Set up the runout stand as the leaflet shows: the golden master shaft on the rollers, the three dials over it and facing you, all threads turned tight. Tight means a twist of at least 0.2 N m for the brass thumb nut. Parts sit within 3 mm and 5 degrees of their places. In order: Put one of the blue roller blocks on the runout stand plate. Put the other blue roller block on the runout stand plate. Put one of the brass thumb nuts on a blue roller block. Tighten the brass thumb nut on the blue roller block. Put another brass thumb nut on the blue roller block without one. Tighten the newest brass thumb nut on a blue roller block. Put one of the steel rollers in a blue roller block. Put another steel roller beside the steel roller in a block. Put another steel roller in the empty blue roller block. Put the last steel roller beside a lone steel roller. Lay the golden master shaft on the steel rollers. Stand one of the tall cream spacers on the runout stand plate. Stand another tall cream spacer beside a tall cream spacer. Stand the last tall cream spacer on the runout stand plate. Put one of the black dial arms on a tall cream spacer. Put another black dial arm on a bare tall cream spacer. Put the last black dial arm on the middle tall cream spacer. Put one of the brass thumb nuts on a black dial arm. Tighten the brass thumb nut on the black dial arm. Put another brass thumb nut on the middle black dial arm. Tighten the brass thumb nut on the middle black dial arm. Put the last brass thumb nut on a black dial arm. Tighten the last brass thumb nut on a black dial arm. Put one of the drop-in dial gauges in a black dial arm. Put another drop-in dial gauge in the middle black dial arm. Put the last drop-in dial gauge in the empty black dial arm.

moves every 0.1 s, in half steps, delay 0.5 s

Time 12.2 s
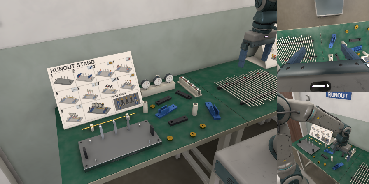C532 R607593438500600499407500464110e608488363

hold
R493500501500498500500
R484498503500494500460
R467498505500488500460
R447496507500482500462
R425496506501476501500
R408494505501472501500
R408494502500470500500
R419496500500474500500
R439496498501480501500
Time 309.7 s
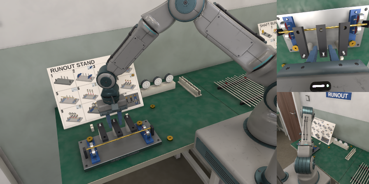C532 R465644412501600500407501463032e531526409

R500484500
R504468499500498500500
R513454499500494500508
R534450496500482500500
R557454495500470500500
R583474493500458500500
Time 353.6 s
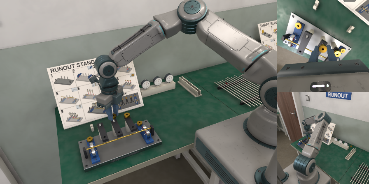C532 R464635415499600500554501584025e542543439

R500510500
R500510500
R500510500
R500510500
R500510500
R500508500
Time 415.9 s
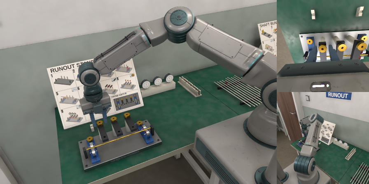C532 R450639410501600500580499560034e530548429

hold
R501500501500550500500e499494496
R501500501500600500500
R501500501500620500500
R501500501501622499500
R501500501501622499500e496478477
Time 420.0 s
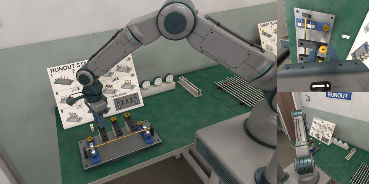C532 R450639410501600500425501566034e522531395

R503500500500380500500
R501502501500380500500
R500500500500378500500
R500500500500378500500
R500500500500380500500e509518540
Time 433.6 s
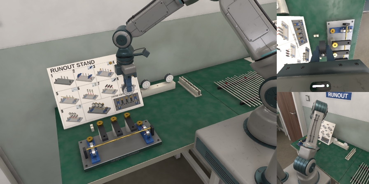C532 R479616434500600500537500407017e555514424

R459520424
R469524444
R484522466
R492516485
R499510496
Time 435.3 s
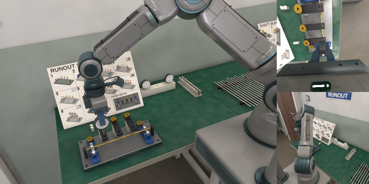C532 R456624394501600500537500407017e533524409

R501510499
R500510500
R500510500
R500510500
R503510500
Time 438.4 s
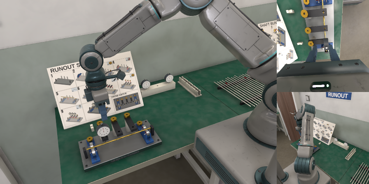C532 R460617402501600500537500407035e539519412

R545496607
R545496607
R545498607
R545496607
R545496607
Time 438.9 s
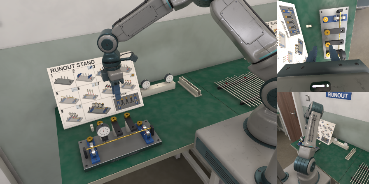C532 R470615427501600500537499407035e549517422

R546496606
R546496606
R545496607501498501500
R543498606
R541506597500500500500
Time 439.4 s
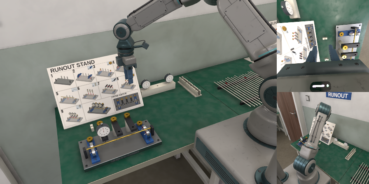C532 R482614455501600500537499407035e558519432

R535518584
R526538562
R516556539e505540530
R509568519
R504568507
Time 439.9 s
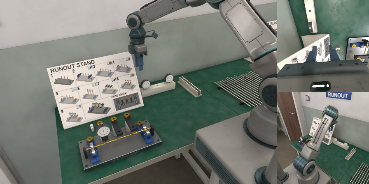C532 R495613487500600500538500407035e566527444

R500552500
R499532499
R500514500
hold
hold
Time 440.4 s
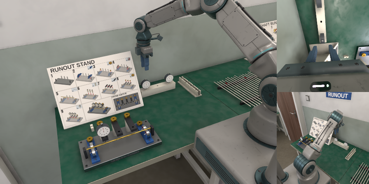C532 R500626499501600499537499407035e567537451

R500508500
R500520500
R499538499
R499550499501500501500
R500554500
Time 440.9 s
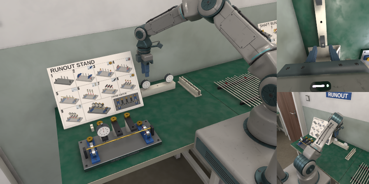C532 R500633499501600500538499407035e566539452

R500550500
R500536500
R500520500
R500508500
hold
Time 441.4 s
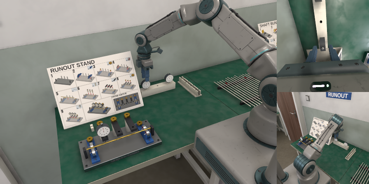C532 R500641499500600500537500407035e565542453

hold
R500500500500500500464
hold
hold
hold
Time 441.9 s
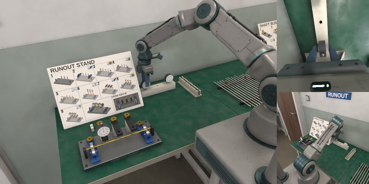C532 R500648499500600500537500407035e563546455

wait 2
R500494500
R500486500
R500470500
R501456499
R501436499
R501418499
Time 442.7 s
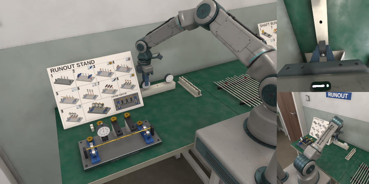C532 R500648499500600500537500407017e563546454

R500404497
R499400493
R493412474
R486432451
R477462424e505458469
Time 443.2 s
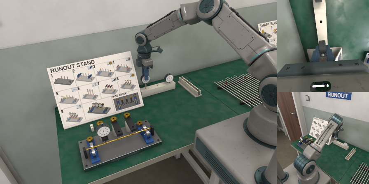C532 R500637499500600500537500407017e565541453

R470484403499500501500
R468498392
R464502385
R464504382
R464504385
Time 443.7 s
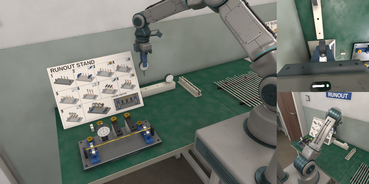C532 R497614489500600501537500407017e568526444

R466504386
R467504385
R466502383
R466504383
R464504385
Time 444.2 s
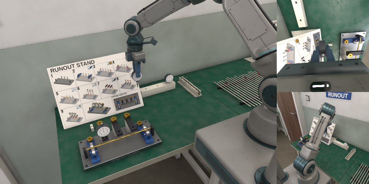C532 R488615458499600500537500407017e563517433

R466504386
R467504388
R469508393
R474514411497500500500
R481522434
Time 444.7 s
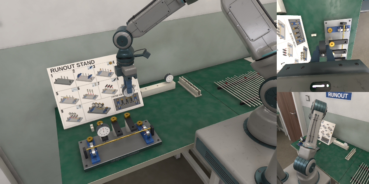C532 R478616427500600500537500407017e555513421

R488522462
R494518484e486510502
R499508496e494506505
Re500502503
hold
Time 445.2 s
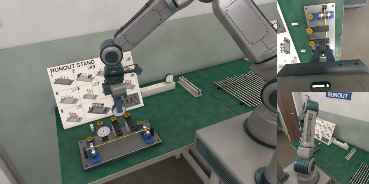C532 R471620402500600499537499407017e545514412

hold
R500500500
R500502500501500499500
R499506499
R499508499501500499500
R500510500
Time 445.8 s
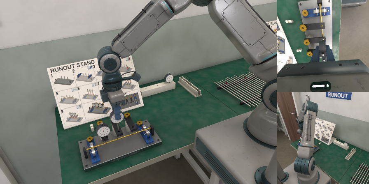C532 R470622400500600499537499407017e544515412

R500510500
R500510500
R500510500
R500510500
R503510500
R503510500
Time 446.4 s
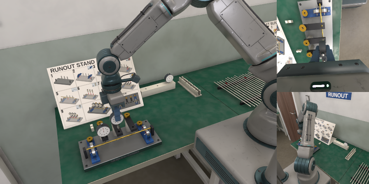C532 R470624399501600500537500407017e542516412

R500510500
R500510500
R500510500
R500510500
R500510500
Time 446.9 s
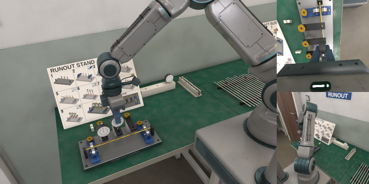C532 R470627399501600500537500407017e541517412

R500510500
R500510500
R500510500
R500510500
R500508500
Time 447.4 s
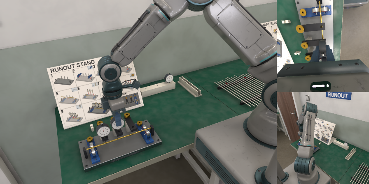C532 R470630399501600500537500407017e540519412

R500504500
hold
hold
R500502500500500500510
hold
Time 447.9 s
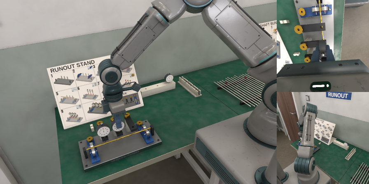C532 R470633399501600500537500407017e539520413

hold
hold
hold
hold
R500492500
R500482500
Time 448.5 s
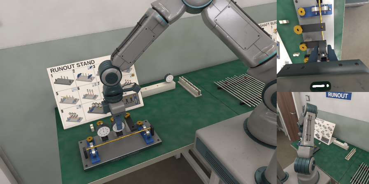C532 R470634399501600500537500407027e538520413

R503464500
R504450502
R508442512
R515444526500500500508
R527458548
R540476569
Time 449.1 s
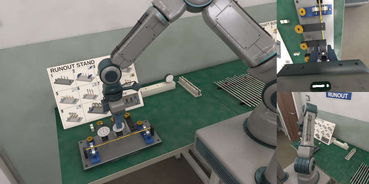C532 R470630399501600500537500407027e540518412

R550494586
R554504597
R559510600e547498544
R558510601
R558510601
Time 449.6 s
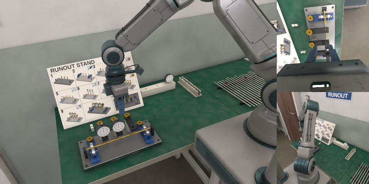C532 R476618409501600500537500407035e550511414

R557510600
R557510600
R558510601
R558510601
R559508600
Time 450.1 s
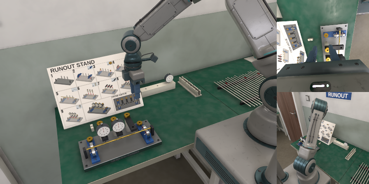C532 R491620436500600500537500407035e563510425

R559508600
R558510601
R557510600
R557510600
R558510601
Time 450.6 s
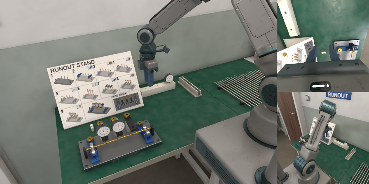C532 R506622462500600500537500407035e573513434

R558510601
R555512595501500501500e533540540
R553514589
R542520575
R531524556
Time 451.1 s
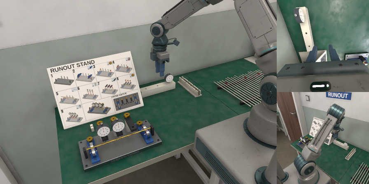C532 R522625489500600500537499407035e582520444

R517524531
R509518513
R504510504
hold
hold
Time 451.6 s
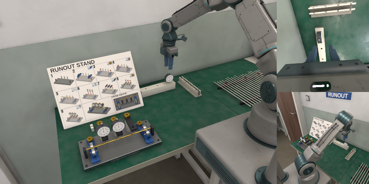C532 R534630511500600500538500407035e588531454

hold
R497508500
R497520500
R497538500
R497552500
R497556500
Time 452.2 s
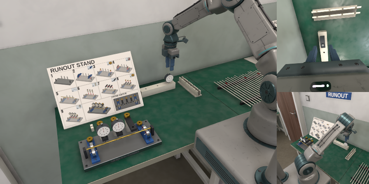C532 R535632513500600500537500407035e589533455

R499550499
R500534500
R500520500
R500508500
hold
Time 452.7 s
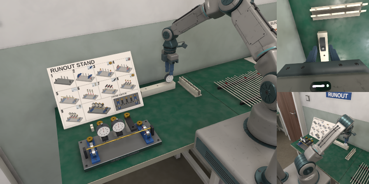C532 R534641513500600500537500407035e587537457

hold
R500500500500500500464
hold
hold
hold
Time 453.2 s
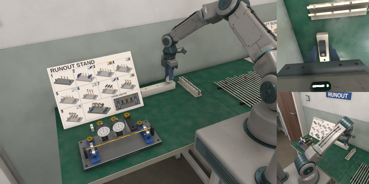C532 R534648512500600500538500407035e586541459

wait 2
R500494500
R500486500
R500470500
R500458500
R498444494
R493438483
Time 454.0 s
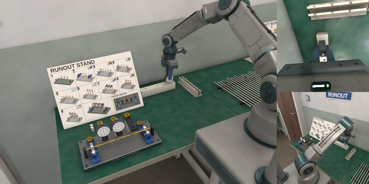C532 R534648512500600500538500407017e586541459

R482442462
R472452439499500499500
R460466416e489452464
R452478401
R451486394
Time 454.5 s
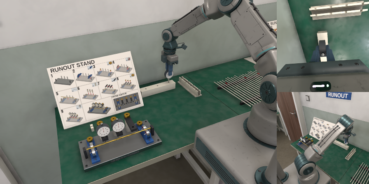C532 R534638512500600500538500407017e587534455

R448486391
R448486391
R450486392
R450488392
R450486392
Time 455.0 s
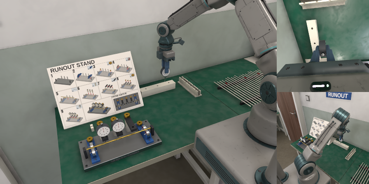C532 R526628495500600500537500407017e585523447

R450486392
R450486392
R450486392
R450486392
R451486391
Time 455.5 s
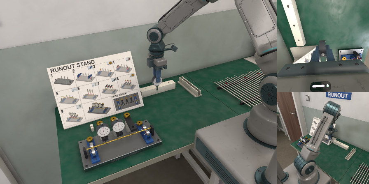C532 R511625462500600500537500407017e574512433

R450486392
R451490394e464500468
R453494400
R462502418
R472510439
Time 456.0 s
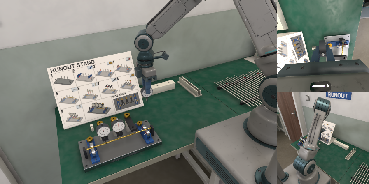C532 R497621434500600500537500407017e565507421

R484514466
R492514485
R499508496
hold
R500500500
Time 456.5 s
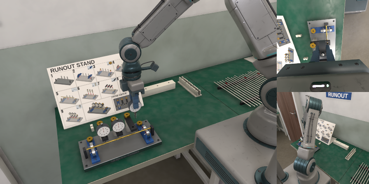C532 R486620408501600500537500407017e555508414

hold
hold
R500502500
R499506499
R499510499
R500510500
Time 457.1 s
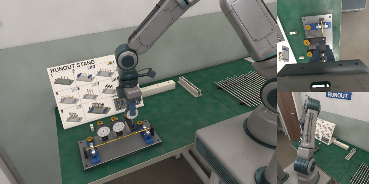C532 R484623405500600500537500407017e553509413

R501510501
R501510501
R500512500
R500512500
R500510500
R501510499
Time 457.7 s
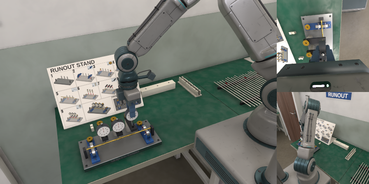C532 R484625405501600500537500407017e551510414

R501510499
R500512500
R500510500
R500510500
R500510500
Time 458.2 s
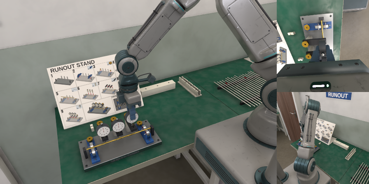C532 R484628405500600500537500407017e550512414

R500512500
R500510500
R500510500
R500506500499500501500
R500500500500500500500
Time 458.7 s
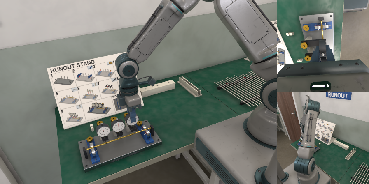C532 R484631405501600500537500407017e548513415

hold
R500500500500500500500
hold
hold
hold
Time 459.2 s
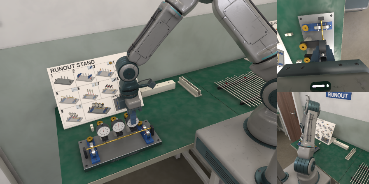C532 R484633405500600500538500407017e547514415

R500500500500500500510
hold
hold
hold
hold
hold
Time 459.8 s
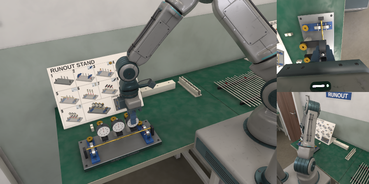C532 R484633405500600500538500407017e547514415

R500490500
R500478500
R503458500
R503440500500500500532
R500418500
R500406500
R500402500
